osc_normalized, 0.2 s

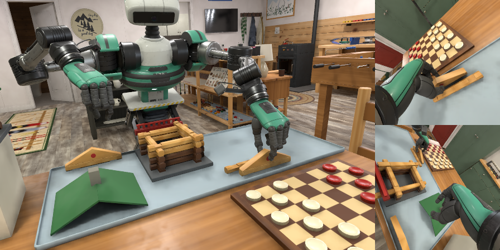R 574 -294 180, 0 1 -100, 82 57 0, 14, tips 15 27 124, 15 67 126, 6 44 74, -10 40 66, -21 39 60. L 753 86 51, 0 1 -100, -100 0 0, 13, tips 15 -27 125, 16 -67 126, 6 -43 74, -10 -40 66, -21 -39 60. Base. Camera 1216 -326 340, -88 36 -32, 40 91 -6

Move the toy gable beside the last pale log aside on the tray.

[0.000, 0.000, 0.000, 0.000, 0.000, 0.000, 0.71, 0.000, 0.000, 0.000, 0.000, 0.000, 0.000, 0.000, 0.000, 0.000, 0.000, 0.000, 0.000, 0.000, 0.000, 0.000, 0.000, -0.001, -0.006, 0.000, 0.000, 0.000, 0.73, 0.000, 0.000, 0.000, 0.000, 0.000, 0.000, 0.000, 0.000, 0.000, 0.000, 0.000, 0.000, 0.000, 0.000, 0.000, 0.000, 0.000, 0.000]
